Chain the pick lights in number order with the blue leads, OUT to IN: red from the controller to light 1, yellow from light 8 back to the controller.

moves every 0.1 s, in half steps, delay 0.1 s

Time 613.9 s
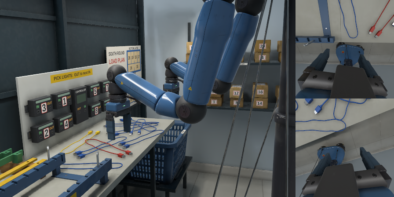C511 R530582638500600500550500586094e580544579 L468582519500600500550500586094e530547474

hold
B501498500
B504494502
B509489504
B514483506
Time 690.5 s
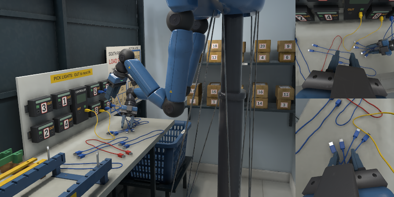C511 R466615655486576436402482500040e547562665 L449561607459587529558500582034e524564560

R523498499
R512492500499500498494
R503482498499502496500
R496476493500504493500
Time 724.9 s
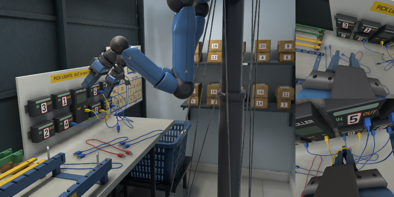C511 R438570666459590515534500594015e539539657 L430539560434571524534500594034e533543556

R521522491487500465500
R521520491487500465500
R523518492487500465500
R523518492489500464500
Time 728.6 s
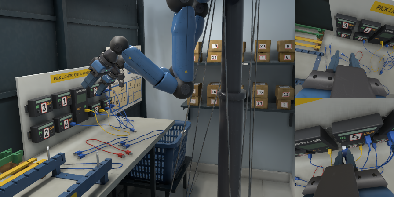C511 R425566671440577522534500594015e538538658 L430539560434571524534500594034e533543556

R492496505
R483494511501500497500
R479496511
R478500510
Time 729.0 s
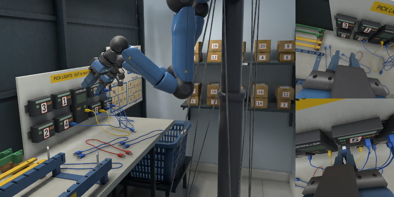C511 R423565672441578522534500594015e536538658 L430539560434571524534500594034e533543556

R479500509
R483500506501500502500
R478502507501500504500
R473504510501500504500
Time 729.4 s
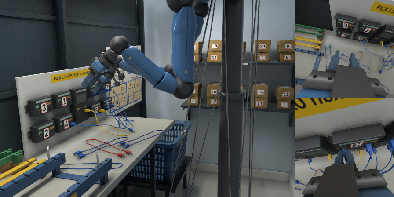C511 R419565674440577522534500594015e531536659 L431539560434571524534500594034e533543556

R477504508
R483502506502500503500
hold
hold
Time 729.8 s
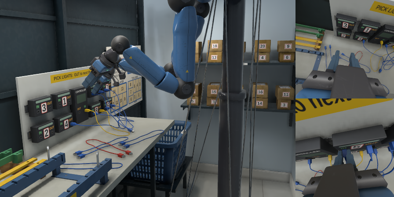C511 R418565674440577522534500594015e530535659 L431538560434571524534500594034e533543556

R493500504501500502500
R503498501499500498500
R504498499
hold
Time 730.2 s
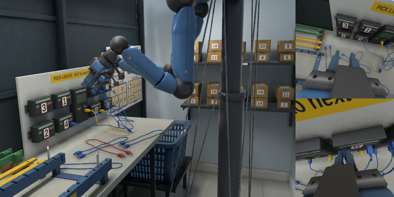C511 R418565674441578521534500594015e531536659 L430539560434571524534500594034e533543556

hold
hold
hold
hold
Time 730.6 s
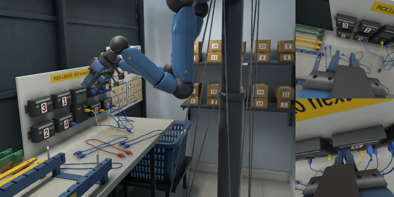C511 R418565674441578521534500594015e531536659 L430539560434571524534500594034e533543556

hold
R504498499500500500511
hold
hold
hold
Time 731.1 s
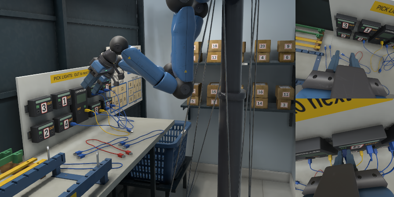C511 R418565674441578521534500594021e531536659 L430539560434571524534500594034e533543556

hold
hold
R503496498502500499508
R521478491502494499500
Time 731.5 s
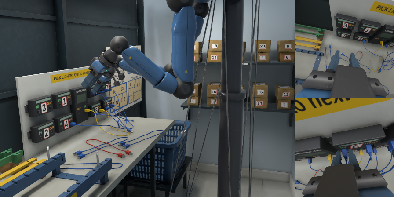C511 R419565674441578521534500594032e531536659 L430539560434571524534500594034e533543556

R538466485502486499500
R539478487503476498500
R533498488505468497500
R525510491507464496500
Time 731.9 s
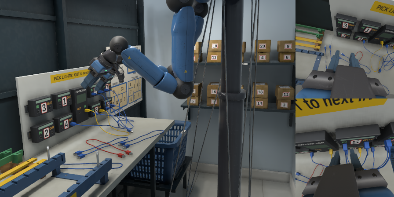C511 R425560671440578517524498597034e536538659 L430539560434571524534500594034e533543556

R521516491507464496500
R519518492505464497500
R521516491504464495500
R522516490507464496500
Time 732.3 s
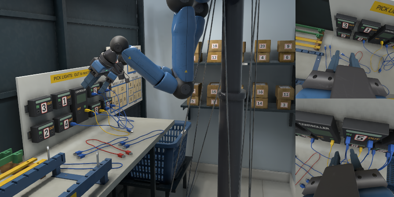C511 R430564669440580502493493599034e543540660 L430539560434571524534500594034e533543556

R522516490507464496500
R523516492505464497500
R522516493505464497500
R522516493507464496500
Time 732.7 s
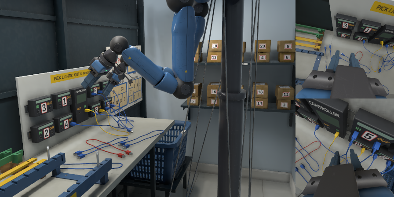C511 R435567667443581491469489594034e545540661 L430539560434571524534500594034e533543556

R522518490506464494500
R522518490506464494500
R521516491507464496500
R523516492505464497500
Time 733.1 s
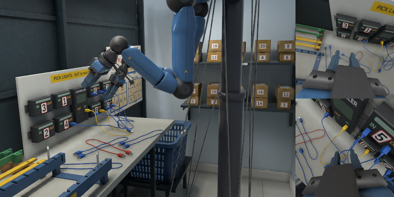C511 R440571665450584479444487581034e545540662 L430539560434571524534500594034e533543556

R523516492505464497500
R523518492507464496500
R523518492507464496500
R522516493507464496500
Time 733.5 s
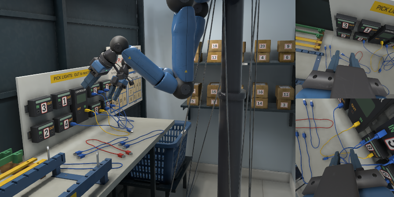C511 R445575663459587471423485562034e545540663 L430539560434571524534500594034e533543556

R522516493507464496500
R521516491505464497500
R522516493504466495500
R524518494506466494500
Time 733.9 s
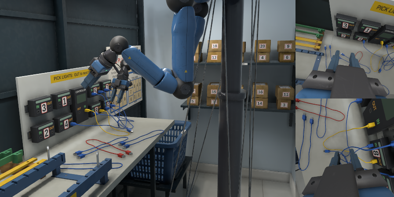C511 R450578662471589465409485537034e543540664 L430539560434571524534500594034e533543556

R523518492507464496500
R522518493507464496500
R522516493507464496500
R522516493505464497500
